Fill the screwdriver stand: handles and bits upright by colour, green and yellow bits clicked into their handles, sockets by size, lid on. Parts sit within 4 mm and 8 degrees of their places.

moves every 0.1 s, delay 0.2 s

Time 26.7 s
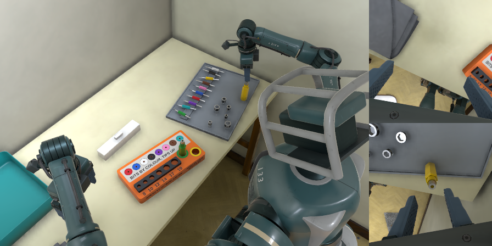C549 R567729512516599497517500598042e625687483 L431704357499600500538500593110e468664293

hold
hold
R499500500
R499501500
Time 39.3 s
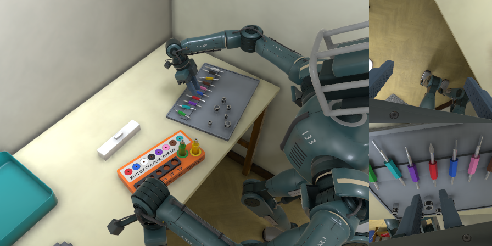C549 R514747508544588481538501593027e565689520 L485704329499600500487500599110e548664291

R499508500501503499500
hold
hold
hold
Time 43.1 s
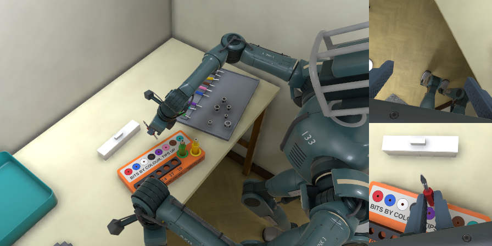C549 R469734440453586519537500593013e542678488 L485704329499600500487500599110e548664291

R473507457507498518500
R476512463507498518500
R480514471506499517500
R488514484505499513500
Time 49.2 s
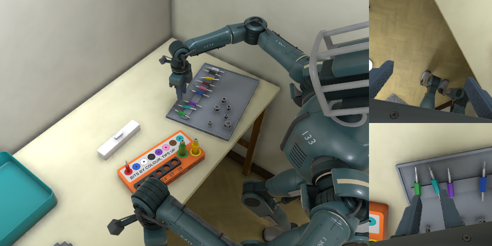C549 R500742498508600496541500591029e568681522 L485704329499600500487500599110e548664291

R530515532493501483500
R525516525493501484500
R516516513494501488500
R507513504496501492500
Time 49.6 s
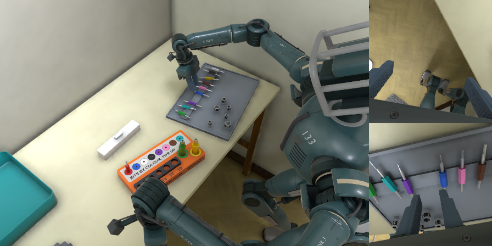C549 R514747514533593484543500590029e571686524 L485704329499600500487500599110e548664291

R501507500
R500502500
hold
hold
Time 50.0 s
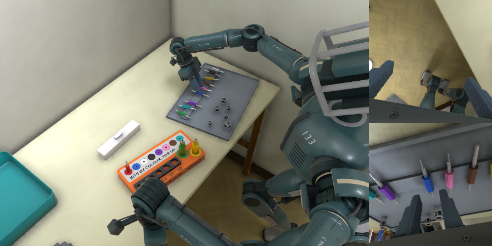C549 R518752518545587478544500590029e567690522 L485704329499600500487500599110e548664291

hold
hold
R499507500500500499500
R499513500500501499500
R500516500
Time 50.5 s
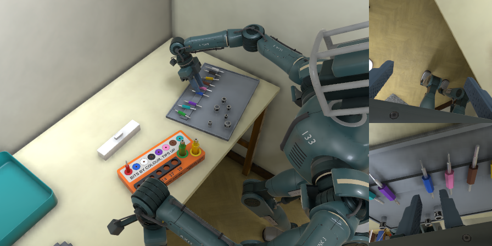C549 R518753518544587478544500590029e567689522 L485704329499600500487500599110e548664291

R500513501
R500508500
hold
hold
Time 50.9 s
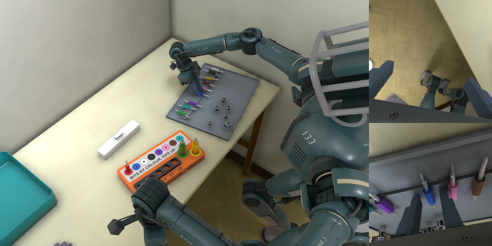C549 R518759518545586477545500589029e566692521 L485704329499600500487500599110e548664291

R500500500500500500472
hold
hold
hold
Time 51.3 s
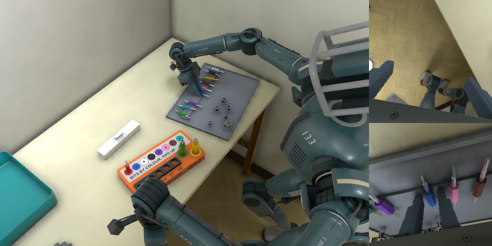C549 R518759518545586478545500589018e566693521 L485704329499600500487500599110e548664291

hold
hold
R500495500
R498489499
R490484491501500503500
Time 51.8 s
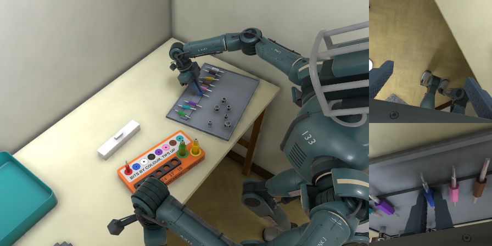C549 R518759518545586478545500589013e566693521 L485704329499600500487500599110e548664291

R480482481503500506500
R471485472506499511500e493485495 Le500500500
R465488466508498515500
R464490463508498517500
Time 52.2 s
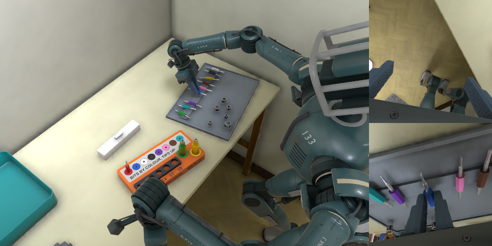C549 R514753514541589479545500589013e565690520 L485704329499600500487500599110e548664291

R464491461508499517500
R465492460508499518500
R466492459508498518500
R468493459507498518500
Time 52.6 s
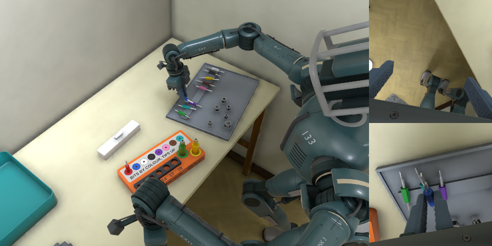C549 R499748498519598492543499590013e561684517 L485704329499600500487500599110e548664291

R469493458507498518500
R470493457508498518500
R471493456508498518500e482490477
R473493456507499517500
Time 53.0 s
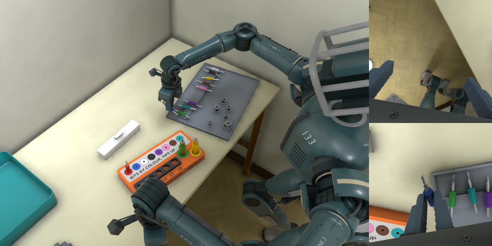C549 R485745480492600504540500591013e556681511 L485704329499600500487500599110e548664291

R475492455507499517500
R476493454507498518500
R477493453507498518500
R479494452507498518500
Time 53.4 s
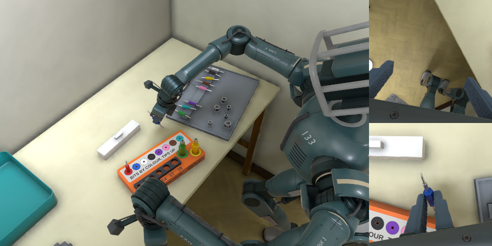C549 R473742460467593515539499592013e548677500 L485704329499600500487500599110e548664291

R481495452507498518500
R483496451507498518500e485500456
R485497452507498518500
R488500456507498518500
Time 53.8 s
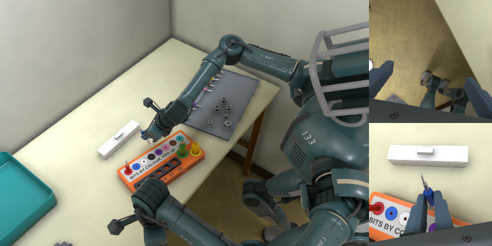C549 R463739439442579523536500593013e540677484 L485704329499600500487500599110e548664291

R492505464506499517500
R495508479504499514500
R498509493503499509500
R500506499502499504500
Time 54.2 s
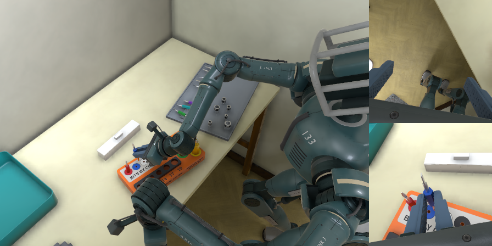C549 R458740420423558528534499594013e536680465 L485704329499600500487500599110e548664291

hold
R500500500500500500500
hold
hold
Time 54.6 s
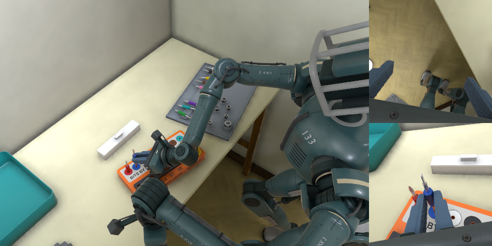C549 R458742418418550529533499594013e535683462 L485704329499600500487500599110e548664291

R500503500
R500505500
R499505500
R499505500
R500505500
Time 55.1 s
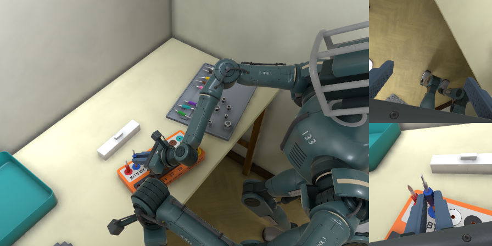C549 R458743418418550529533499594013e535684462 L485704329499600500487500599110e548664291

R500505501
R500505501
R500506500
R500506500
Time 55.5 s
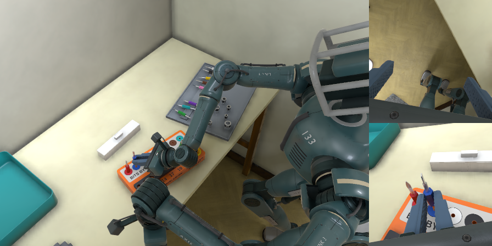C549 R457745418418550529533499594013e535685462 L485704329499600500487500599110e548664291

R500506500
R500505500
R500505500
R500505500
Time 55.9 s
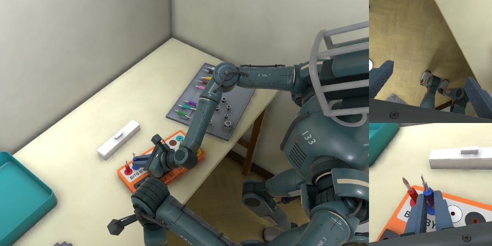C549 R457748418418550529533499594013e535687461 L485704329499600500487500599110e548664291

R500505500
R500505500
R500505500500500501513
R500503500
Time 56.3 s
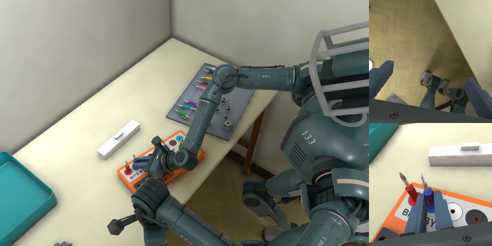C549 R457750418418550529533499594013e535688461 L485704329499600500487500599110e548664291

hold
hold
hold
hold
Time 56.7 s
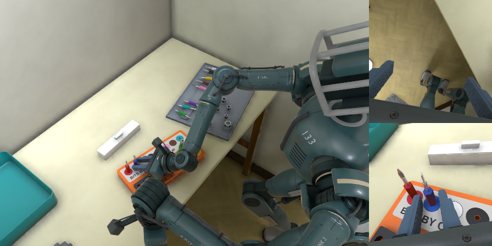C549 R457751418418549529533500594026e535689461 L485704329499600500487500599110e548664291

R504498499
R509494498e500491501 Le500500500
R515488499499500499500
R519483504499500498500
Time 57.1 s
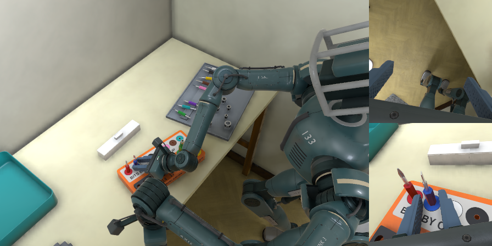C549 R458751418418549529533500594026e535689461 L485704329499600500487500599110e548664291

R516480518498501494500
R512480531496501489494
R510483538495501485500
R510485540494501483500
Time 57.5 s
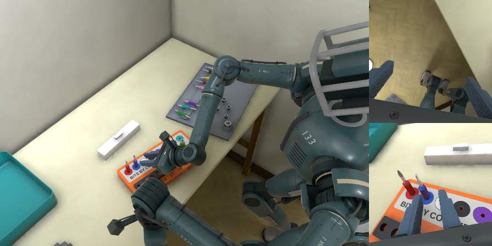C549 R465744421420553528533500594026e536682467 L485704329499600500487500599110e548664291

R511487540494502483500e516484540
R513489541494502483500e518485537
R514491541493502482500
R515492541493502482500
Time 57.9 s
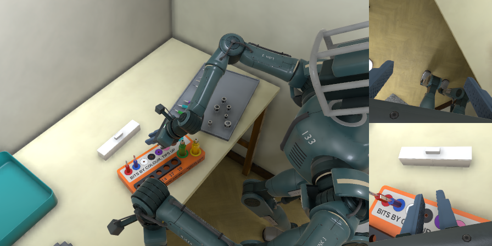C549 R470738438436573524535500594020e541673486 L485704329499600500487500599110e548664291

R517494541493501483500
R519495540493501483500
R520497540494502483500
R521498540494502483500
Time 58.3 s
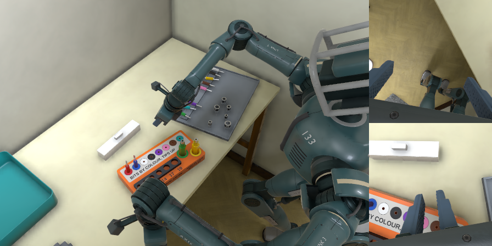C549 R476734456458589516537500593020e550671501 L485704329499600500487500599110e548664291

R523501539493502482500
R525503538492501482500
R526505538493501483500
R526508537493502483500
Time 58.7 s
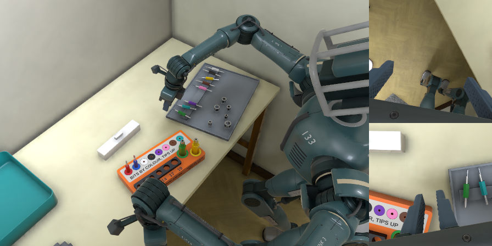C549 R486733473483598507539500592020e557673511 L485704329499600500487500599110e548664291

R527511535493502483500
R528514533493501483500
R528519530493501483500
R526524526492502483500
